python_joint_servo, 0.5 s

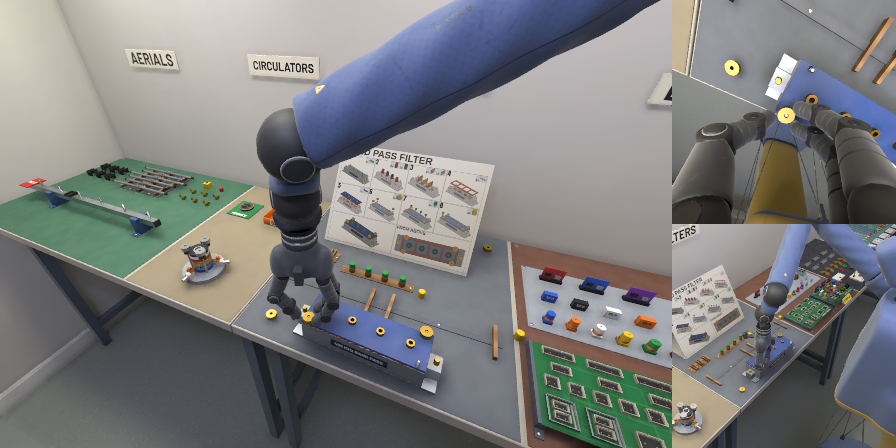R joints 125 -3 -109 118 -55 22 -76, 491 209 95, 0 -1 -100, 30 -95 0, 20, tips 0 -22 177, 15 21 178, -15 20 178. Torso joints 595. Camera 140 27 577, 78 27 -57, 32 -95 0
arm.servo_j([2.188, -0.055, -1.909, 2.058, -0.961, 0.383, -1.321])
arm.gripper.move(0.020)
arm.move_thumb(0.000, -0.022, 0.177)
arm.move_index(0.015, 0.021, 0.178)
arm.move_middle(-0.015, 0.020, 0.178)
torso.move(0.595)

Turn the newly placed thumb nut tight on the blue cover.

arm.servo_j([2.244, -0.080, -1.978, 2.070, -0.854, 0.389, -2.133])
arm.move_thumb(0.000, -0.021, 0.177)
arm.move_middle(-0.015, 0.021, 0.178)
